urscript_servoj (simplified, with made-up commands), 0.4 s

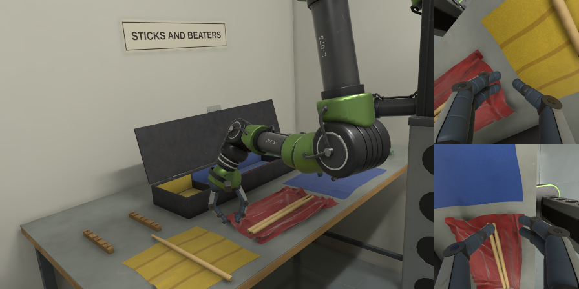R joints -13 -38 125 -12 -48 -161, 286 -193 892, 0 0 -100, -100 3 0, 39, tips 0 -29 145, 12 28 147, -12 28 147. L joints -13 -19 110 -32 -76 -117, 357 207 867, -9 -3 -100, 68 73 -8, 19, tips 0 19 146, 12 -17 146, -12 -17 146. Torso joints 750. Base. Camera -289 822 1295, 72 -65 -24, -68 -73 -8
right: servoj([-0.2196, -0.6620, 2.1731, -0.2173, -0.8407, -2.8028])
right: rq_move(175)
right: set_thumb([0.000, -0.029, 0.145])
right: set_index([0.012, 0.028, 0.147])
right: set_middle([-0.012, 0.028, 0.147])
left: servoj([-0.2345, -0.3364, 1.9281, -0.5653, -1.3271, -2.0408])
left: rq_move(217)
left: set_thumb([0.000, 0.019, 0.146])
left: set_index([0.012, -0.017, 0.146])
left: set_middle([-0.012, -0.017, 0.146])
set_torso([0.750])
set_base([0.000, 0.000, 0.0000])

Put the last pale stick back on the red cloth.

left: servoj([-0.0445, -0.3318, 1.9157, -0.6309, -1.3529, -1.9222])
left: rq_move(218)
left: set_thumb([0.000, 0.018, 0.146])
left: set_middle([-0.012, -0.016, 0.146])
set_base([0.000, 0.000, -0.0001])
